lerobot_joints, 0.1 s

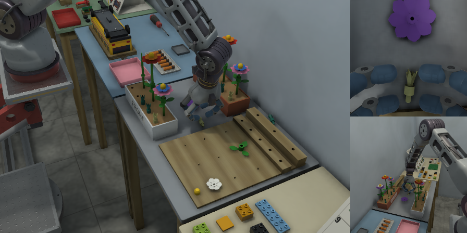R joints 45 50 93 15 48 -53, 719 -366 34, 1 25 -97, 100 -4 0, 20, tips 19 -18 131, 18 18 130, -18 19 131, -18 -18 131. Torso joints 408. Base. Camera 282 -1105 734, 33 69 -64, 90 -43 0
{"j1.pos": 44.7, "j2.pos": 49.6, "j3.pos": 92.9, "j4.pos": 14.6, "j5.pos": 48.1, "j6.pos": -53.2, "grip.pos": 16, "thumb_x.pos": 18.6, "thumb_y.pos": -18.5, "thumb_z.pos": 130.6, "index_x.pos": 18.4, "index_y.pos": 17.9, "index_z.pos": 130.1, "middle_x.pos": -18.4, "middle_y.pos": 18.7, "middle_z.pos": 130.9, "ring_x.pos": -18.4, "ring_y.pos": -18.3, "ring_z.pos": 131.1, "t1.pos": 407.8, "forward.pos": 0.0, "left.pos": 0.0, "turn_left.pos": 0.0}

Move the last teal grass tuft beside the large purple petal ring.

{"j1.pos": 45.1, "j2.pos": 46.7, "j3.pos": 92.2, "j4.pos": 13.8, "j5.pos": 51.7, "j6.pos": -52.3, "grip.pos": 16, "thumb_x.pos": 18.6, "thumb_y.pos": -18.5, "thumb_z.pos": 130.1, "index_x.pos": 18.4, "index_y.pos": 18.2, "index_z.pos": 130.3, "middle_x.pos": -18.4, "middle_y.pos": 18.9, "middle_z.pos": 130.2, "ring_x.pos": -18.4, "ring_y.pos": -18.1, "ring_z.pos": 131.1, "t1.pos": 407.8, "forward.pos": 0.0, "left.pos": 0.0, "turn_left.pos": 0.0}
